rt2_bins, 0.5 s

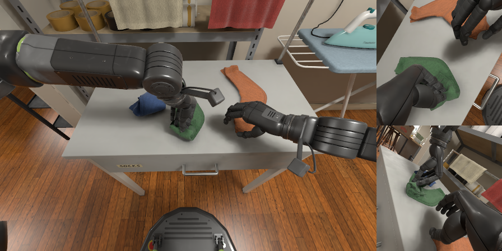R 409 -143 874, 30 34 -89, 58 67 45, 40, tips 15 19 125, 21 74 125, 4 75 125, -13 75 122, -27 77 109. L 415 12 869, -28 13 -95, -86 41 31, 0, tips 16 -39 125, 22 -52 126, 5 -50 125, -12 -47 122, -28 -49 109. Base. Head 0 46. Camera 154 -2 1251, 57 0 -82, 0 -100 0

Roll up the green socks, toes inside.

0 128 128 128 128 128 128 148 128 128 128 128 128 128 128 128 128 128 128 128 128 128 128 138 123 133 145 164 141 255 128 128 128 128 128 128 128 128 128 128 128 128 128 128 128 128 128 128 128 128
